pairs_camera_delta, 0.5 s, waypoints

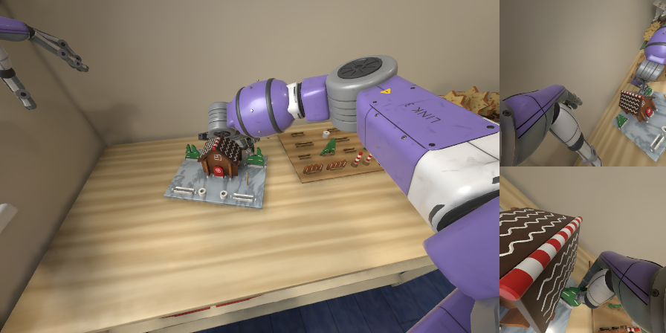R 8 -55 649, 36 68 64, 20 -72 66, 0, tips 15 38 124, 17 56 125, 6 45 63, -10 43 55. L -376 -162 355, 11 51 85, -40 81 -43, 96, tips 15 12 123, 21 -106 124, 4 -106 125, -13 -107 122. Base. Camera 513, 0 -70 -71

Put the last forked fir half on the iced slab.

R: position x=+0 y=+10 z=+10 rotation rx=+0.5 ry=+0.6 rz=+0.5 thumb thumb_x=+1 thumb_y=+10 thumb_z=-3 index index_x=+1 index_y=-10 index_z=-4 middle middle_x=+0 middle_y=+0 middle_z=+0 ring ring_x=+0 ring_y=+1 ring_z=+0 | L: position x=+0 y=+0 z=+0 | base forward=+0 left=+0 turn_left=+0.0
